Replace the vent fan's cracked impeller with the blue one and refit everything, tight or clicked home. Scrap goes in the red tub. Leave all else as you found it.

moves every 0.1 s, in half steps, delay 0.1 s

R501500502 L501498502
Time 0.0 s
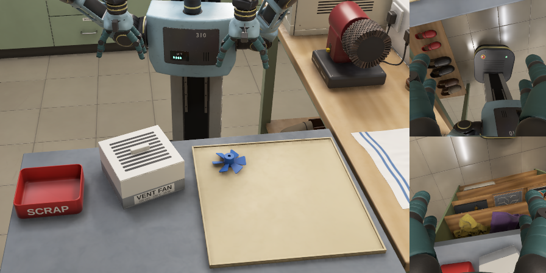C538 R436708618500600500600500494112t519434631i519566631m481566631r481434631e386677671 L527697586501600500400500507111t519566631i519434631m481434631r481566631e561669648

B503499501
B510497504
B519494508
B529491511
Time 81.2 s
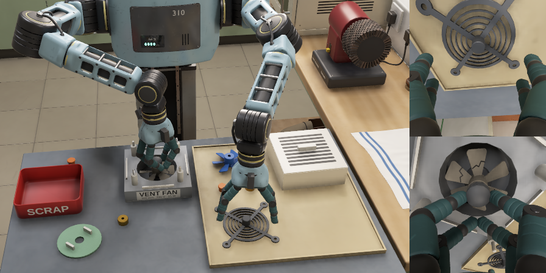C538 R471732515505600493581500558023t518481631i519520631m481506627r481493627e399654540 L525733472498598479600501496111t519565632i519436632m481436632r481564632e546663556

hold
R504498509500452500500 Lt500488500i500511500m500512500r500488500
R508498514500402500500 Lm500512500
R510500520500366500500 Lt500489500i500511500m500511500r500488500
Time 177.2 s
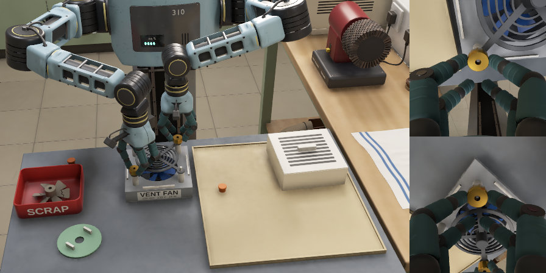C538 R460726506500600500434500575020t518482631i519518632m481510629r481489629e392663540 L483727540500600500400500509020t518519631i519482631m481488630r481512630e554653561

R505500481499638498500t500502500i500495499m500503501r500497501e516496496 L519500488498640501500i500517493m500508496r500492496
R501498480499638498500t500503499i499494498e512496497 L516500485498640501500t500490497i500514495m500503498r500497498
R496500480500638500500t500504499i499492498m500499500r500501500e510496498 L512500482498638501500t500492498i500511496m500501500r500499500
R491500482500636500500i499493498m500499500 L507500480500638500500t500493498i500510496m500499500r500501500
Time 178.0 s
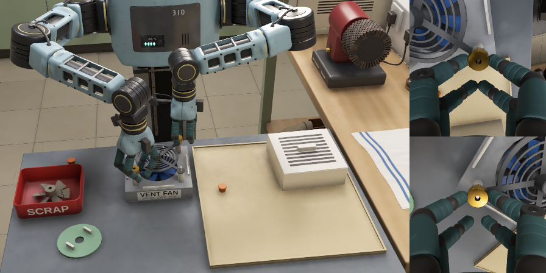C538 R459726499500600500581500558020t518482631i519518632m481512630r481487630e395661540 L487727534500600500520500598020t518519631i519483631m481493628r481508628e557659561

R481498497500622500500t500501500i499496499 L488500486498624501500t500493498i500509497m500502499r500498499
R492498501500544500500i500499500m500499500r500501500 L496500495499546498500t500498500i500503499m500501500r500499500
R508498503500456500500t499499500i500501500m500501500r500500501 L507500506500456500500t500502500i500499500m500498500r500501500
R517500506498392501500t500497500i500503500m500502500r500498500 L512500514500392500500t500504500i500497500m500496500r500504500
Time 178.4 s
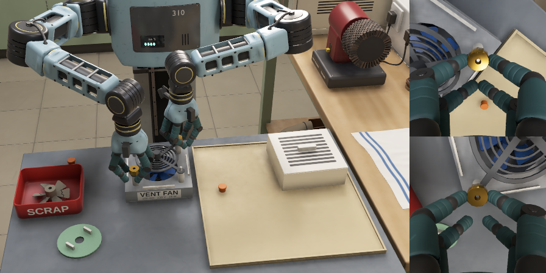C538 R456726498500600500600500494021t518481631i519519632m481514630r481485630e393660540 L485727531500600500578500563020t518519631i519482631m481493628r481508628e556661560

R521500509498368501500t500495500i500505500m500505500r500495500e515504494 L511500522500368500500t500505500i500495500m500494501r500506501e512486508
R519498514498362501500t500493500i500507499m500510501r500490500 L506498526500364500500t500507500i500493500m500487502r500512502e507484506
R516498517500362500500t500496500i500505499m500509501 L502498525500362500500t500503500i500495500m500487503r500512503e504484505
R513498521500362500500m500507501 L497498525500362500500m500489502r500510502e501486504
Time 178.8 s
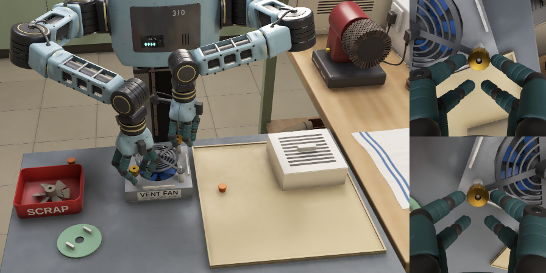C538 R459726499500600500580500561031t518476631i519524632m481518630r481481630e395661540 L487727534500600500518500598031t518525631i519477631m481487629r481514629e557659561

R509500522500362500500i500501500r500497500 L494500522500362500500m500493501r500507501e496486501
R505500524500362500500i500499500 L489498520500362500500r500504501e491486499
R501500523500364500500i500499500 L486498519501362502500e487484499
R494498524500364500500m500501500 L483498516501362502500e484484498
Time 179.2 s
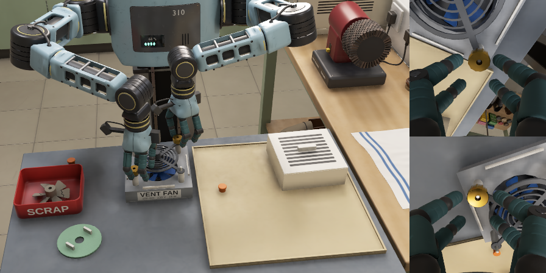C538 R461726502500600500508500600036t518474631i519526631m481525631r481475631e395662540 L486727538500600500439500579034t518526631i519475631m481476630r481524631e557656562

R492498523500364500500 L481500512501362502500r500501500e479484496
R487498520500362500500 L479500506502364499500e476484494
R483500517498362501500 L478498500502364499500
R481500512498362501500 L477500496500362500500m500499501
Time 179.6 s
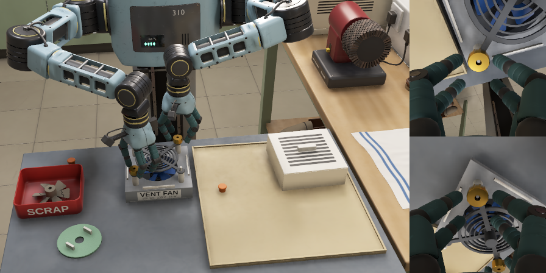C538 R460726506500600500432500573035t518474631i519526631m481525631r481475631e392663540 L483727540500600500400500508034t518526631i519475631m481475631r481525631e554653561

R480500508500362500500 L480498493500362500500
R480498504500362500500 L483498490500362500500
R478498500500362500500 L486498486500362500500e476482499
R479498496500364500500 L491500482500362500500e477480501
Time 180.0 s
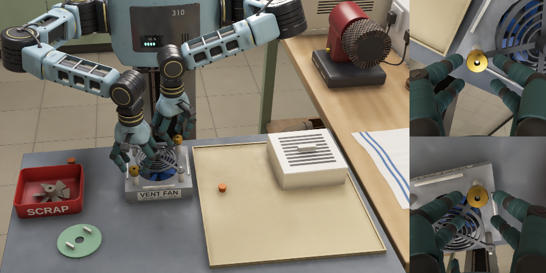C538 R456726507500600500400500498035t518474631i519526631m481526631r481475631e388665541 L479727538500600500427500431034t518526631i519475631m481474631r481526631e549650560

R482500492500364500500 L493498483500362500500e479480502
R485500489500364500500 L499500481500362500500e484482502
R490500485498362501500 L503498481500364500500e486482503
R493498481498362501500 L508500482500364500500e489480504
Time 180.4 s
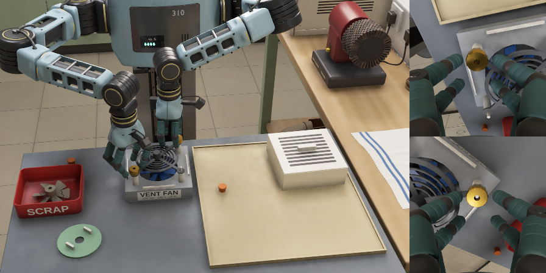C538 R453726506500600500434500425035t518474631i519526631m481526631r481475631e386666542 L478727535500600500503500400034t518526631i519475631m481474631r481526631e545647560

R496498480498362501500 L512498482500364500500e490480506
R501498480500362500500 L516498485500362500500
R505498481500362500500t500505500i500495500m500495500r500504500 L520498490500362500500t500495500i500505500m500506500r500495500
R510498483498362501500e522500491 L521500494500362500500
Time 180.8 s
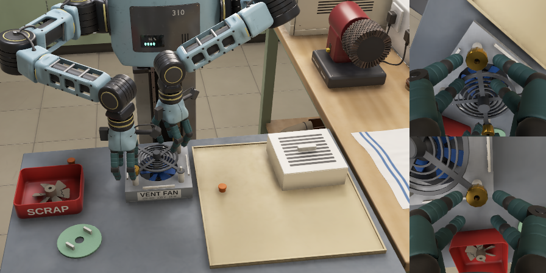C538 R452726502500600500512500401035t518474631i519526631m481526631r481475631e386667542 L479727531500600500576500435034t518526631i519475631m481474631r481526631e544643562

R512498487498370501500t500505500i500495500m500495500r500504500 L521498498500372500500t500495500i500505500m500506500r500495500
R510500492498408501500t500505500i500495500m500495500r500504500 L515498500500410500500t500495500i500505500m500505500r500495500
Ri500496500m500496500r500504500 L508498503500454500500t500498500i500503500m500503499r500498500
Rt500501499i500499499m500499499r500501500 Lt500494498i500509497m500510496r500491497
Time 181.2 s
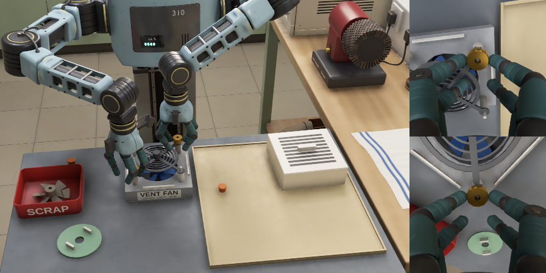C538 R454726499500600500577500437023t518480631i519520631m481520631r481479631e389667541 L483727530500600500600500505023t518519631i519480631m481481631r481520631e543639564

R501498502t500505498i500492497m500493497r500506498 L501500502t500490496i500516494m500516494r500485495
Rt500510496i500485494m500486494r500513495 Lt500487495i500519492m500518493r500482493
Rt500513495i500481492m500483493r500517493 Lm500512495r500488495
Ri500482493r500512495 Lt500487496i500519493m500508497r500492497
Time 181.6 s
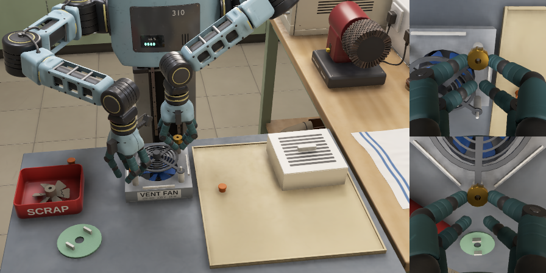C538 R454726499500600500581500441020t518482631i519518630m481513629r481486629e389667541 L483727530500600500599500511018t518518630i519483630m481494627r481507627e543638564

Rt500513496i500481493r500507498 Lt500489497i500517494m500506498r500494498
Rm500494498 Li500516494m500504498r500496498
Lt500491497i500513495m500502499r500498499
Lt500494498i500510497m500498501r500501501
Rt500511496i500483494m500497499r500503498 Lt500495499i500507498m500496502r500503502
Rt500509497i500486495m500499500r500501500 Lt500496499i500506499m500495502r500505502
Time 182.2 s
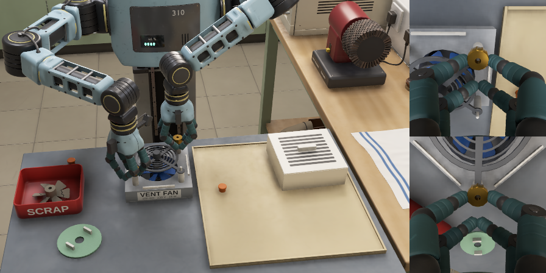C538 R454726499500600500581500441019t518483631i519518631m481505626r481493627e389667541 L483727530500600500599500511019t518518631i519482631m481493628r481508628e543638564

Rt500507497i500488496m500501500r500499500 Lt500497499i500504499m500495502r500505501
R500496504500524500500t500506498i500490497m500503501r500497501 L497500503500524500500t500498499i500503499m500495501r500505501
R494496511500568500500i500491497m500503501r500497501 L489500504500568500500m500496501r500504501
R491498516500610500500t500508498i500489496m500499500r500501500 L483500505498608501500t500497499i500505498m500499500r500501500
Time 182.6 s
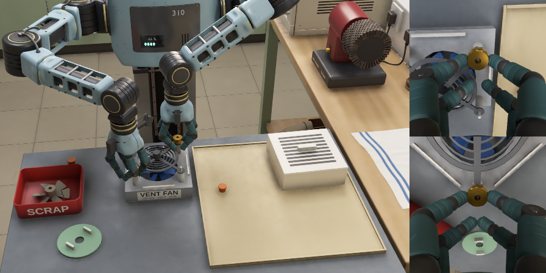C538 R454726499500600500576500435020t518482631i519518631m481507627r481491628e389667541 L483727530500600500600500503020t518518631i519482631m481488630r481514630e543638564

R491498521500630500500t500511496i500485494m500496498r500504498 L480498508498630501500t500494498i500510497m500505498r500495498
R494498524500636500500m500495498r500505498 L484500513498636501500t500489497i500515495m500511496r500489496
R499498524502638499500t501510497i500486495m500497499r500503499e493494503 L485500517500638500500t500487495i500519492m500514494r500486494
R503498525502638499500t501509497m500499499r500501499e496492501 L489500520500638500500t500488496m500510496r500490496
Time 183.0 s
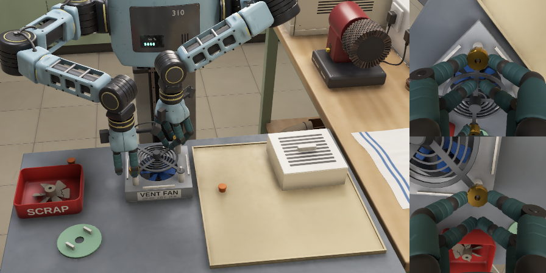C538 R452726502500600500510500400019t518482630i519518631m481506627r481492627e387667542 L479727531500600500574500433019t519517631i519482631m481494627r481508628e544643562

R509496522500638500500i500487496m500499500r500501500e502492499 L492498523500638500500t500491497i500515495m500503499r500497499
R513498521500638500500t500508497i500488496m500501500r500499500e503490501 L499498524498638501500t500493498i500512496m500500501r500501500
R518498519500638500500i500489496 L503500525498638501500t500495499i500509497m500497501r500503501e514520498
R520498513499638498500t500508498 L507500523498638501500t500496500i500508498m500496502r500504502
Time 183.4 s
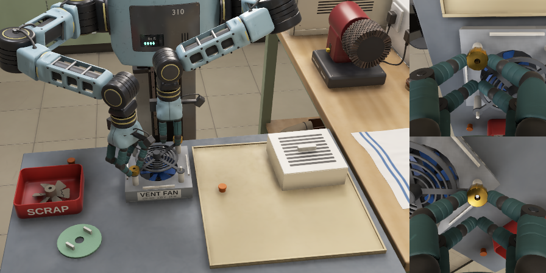C538 R453726506500600500433500426019t518482631i519517631m481507627r481492627e386665542 L477727535500600500499500400019t519517631i519482631m481494628r481508628e546647560

R522496511500638500500i500488496m500499500r500501500 L511498522500638500500t500497499i500506498m500495501r500504501
R522498506500638500500t500509497i500486495m500497499r500503499 L516500517500636500500i500505498m500496501r500504501
R524498501500638500500m500498499r500502499 L519500516500636500500t500498499i500505499m500496501r500504501
R523498497500638500500t500508497i500489496m500501500r500499500 L522500511500638500500i500504499
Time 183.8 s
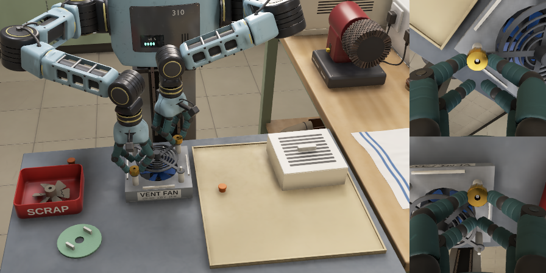C538 R457726508500600500400500501019t518482631i519518631m481506627r481492627e388664541 L479727539500600500425500433020t519518631i519481631m481489629r481512629e549650560

R521498494500638500500t500506498i500491497m500503501r500497501 L523500508498638501500t500496499i500508498m500501500r500499500e526514505
R519498488500638500500 L523500504498638501500t500493498i500512496m500506498r500494498
R516498485500638500500i500490497m500501501r500499501 L523500499498638501500t500492498i500513496m500507498r500493498
R510498483498638501500t501508498i500487496m500498500r500502500 L522500495499638498500i500511496m500505498r500496498
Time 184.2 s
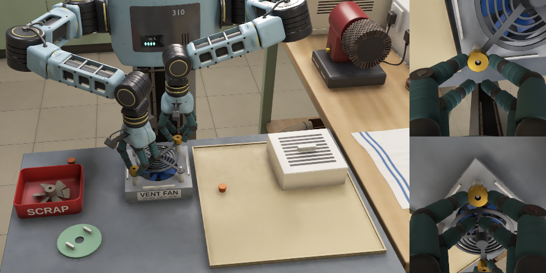C538 R460726506500600501434500575020t518482631i519518631m481508627r481490628e392663540 L483727540499600500401499511020t519518631i519482631m481491629r481511629e554653561

R508498482498638501500t501508497i500486495m500497499r500503499 L520498490499638498500t500494498i500508497m500499500r500501500
R503498480498638501500i500487495m500498499r500502499 L516500487499636498500t500495498i500506498m500497501r500503501
R499498481500638500500t500506498i500490496m500502500r500498500e513490499 L515500483500636500500t500496499i500505499m500495502r500504502e512512502
R493498481500638500500t500504499i500492498m500504502r500496502 L510500483498638501500t500496499i500504499r500504502
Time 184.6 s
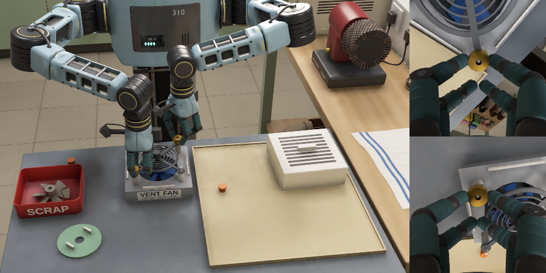C538 R461726502500600500511500599019t519483631i519518631m481507627r481492628e395663539 L486727538500600500441500581020t519519631i519482631m481491629r481510628e557657561

R489496483500638500500m500504502 L507498480498638501500t500495499i500505499m500498501r500502501
R486498486500636500500t500507498i500489496m500499500r500501500 L503498480498638501500
R483498490500636500500i500490496m500499499r500501499 L498500479500638500500
R480498493500638500500t500506499i500491497m500500499r500500499 L493500481499638498500t500496499i500503499m500499500r500501500
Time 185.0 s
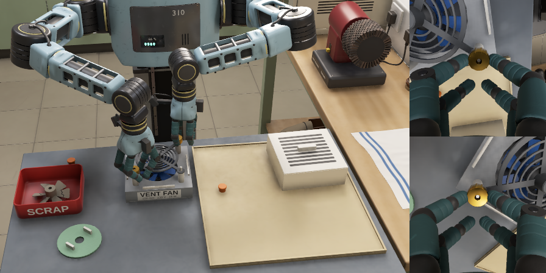C538 R459726499500600500581500558019t518482631i519518631m481509628r481489629e395661540 L487727534500600500521500598020t519519631i519482631m481489630r481513630e558659561

R480498497500638500500t500505499i500493498m500502501r500498501 L489500483497638499500m500498500r500502500e484506491
R487498501500588500500t500502500i500496499m500501501r500499501 L492500490498586501500t500498499i500502499m500499500r500501500e487500494
R501498502500498500500t500500499i500499500m500499500r500501500 L501500502500498500500t499500500i500501500m500501500r500499500e500498500
R515498505498418501500t500498500i500502500m500501500r500499500 L509500511500418500500t500502500i500498500m500499500r500501500e509492505
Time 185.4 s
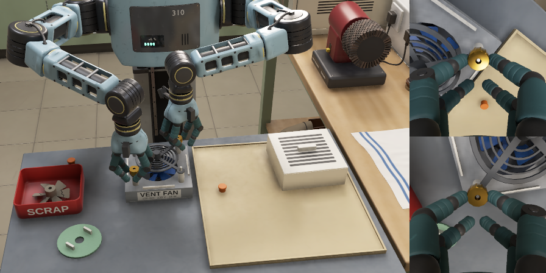C538 R456726498500600500600500494021t518482631i519519631m481510629r481488629e393660540 L485727531500600500578500563021t519520631i519482631m481488630r481514630e556661560

R520498507498376501500t500496500i500504500m500504500r500496500 L514498518500378500500t500504500i500496500m500496500r500504500
R522498511498364501500t500493500i500507499m500511501r500490501 L509498522500366500500t500508500i500492500m500489501r500510501
R519498516500364500500t500493500m500512502r500489502 L503498525500362500500t500505500m500489501r500510501
R515500520500362500500t500497500i500503500m500510502r500491502e507504497 L500498526500362500500t500502500i500496500m500491501
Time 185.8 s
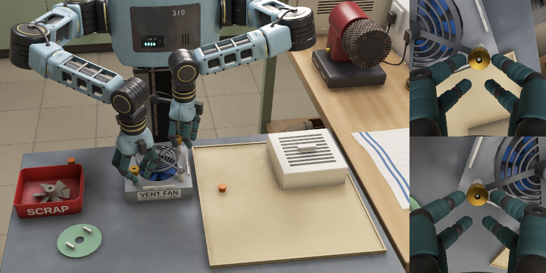C538 R460726499500600500579500561032t518476631i519524631m481516629r481483629e395661540 L487727534500600500519500598032t519526632i519477632m481482630r481519630e557659561

R511500522500362500500m500507501r500494501 L497500525500362500500
R505500524500362500500m500504501 L492500523500362500500r500502500
R501498523500364500500m500503501r500498500 L487500520501362502500e489482500
R496498523498364501500 L483498516501362502500m500499500
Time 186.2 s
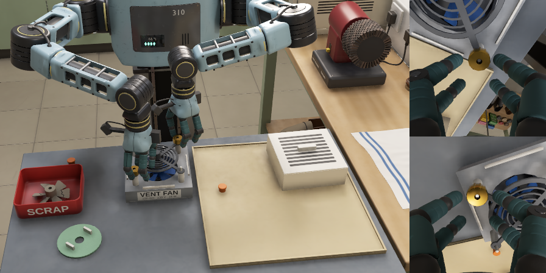C538 R461726502500600500508500600035t518474631i519526631m481524631r481476631e395662540 L486727538500600499439501579035t519526632i519474632m481476631r481524631e558657561

R494498522498362501500r500499500 L481498512501362502500r500501500
R489498522500362500500 L478498509502362499500
R486500519500362500500 L478498505502362499500
R483500516500362500500e483502505 L478498500500362500500
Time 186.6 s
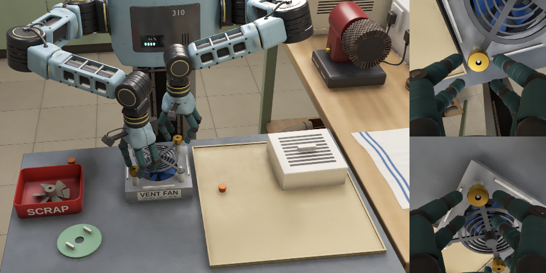C538 R460726506500600500431500573035t518474631i519526631m481525631r481475631e392663540 L483727540500600500400500508035t519526632i519474632m481475631r481525631e555654561

R480500510500362500500 L479500496500362500500
R479498506500364500500 L482500492500364500500e473478498
R479498502500364500500 L484500487500364500500
R480498497498364501500 L487498484500362500500
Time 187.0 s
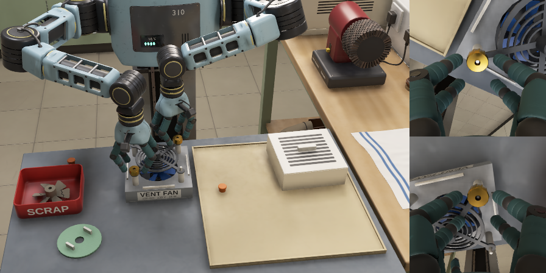C538 R457726507500600500400500498035t518474631i519526631m481525631r481475631e389664541 L479727538500600500427500431035t519526632i519474632m481475631r481525631e550651560

R480498493498362501500 L493498481500362500500
R483500490500362500500 L497498482500362500500
R486500486500362500500e496500501 L501498482500362500500
R490500485500362500500 L505498481500362500500
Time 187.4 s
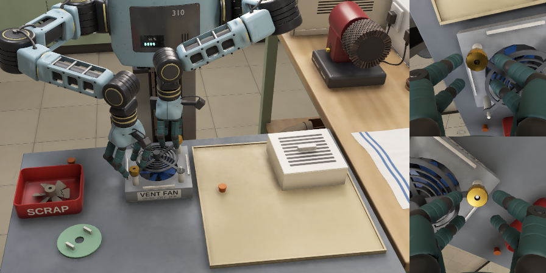C538 R453726506500600500435500424035t518474631i519526631m481525631r481475631e386666542 L478727535500600500503500400035t519526632i519474632m481475631r481525631e546648560

R495498483498362501500 L510500481500364500500
R499498481498362501500 L515500483498364501500e493476509
R503498480498362501500 L519498488500364500500e494472511
R508498482500362500500t500506500i500495500m500494500r500504500 L520498492500362500500t500494499i500506499m500505500r500496500
